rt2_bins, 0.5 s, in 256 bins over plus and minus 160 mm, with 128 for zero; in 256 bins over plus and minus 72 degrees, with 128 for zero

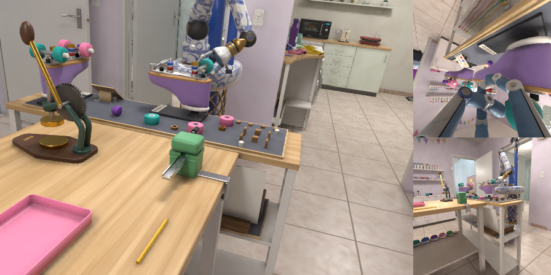R 352 131 961, 50 -65 -57, 86 44 26, 23, tips 0 28 102, 13 7 147, -14 7 148. Base. Camera 1678 587 1246, -88 -26 -39, -32 94 10

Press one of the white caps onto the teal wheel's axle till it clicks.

0 134 154 139 140 115 135 240 128 128 128 128 128 128 128 128 128 128 128 128
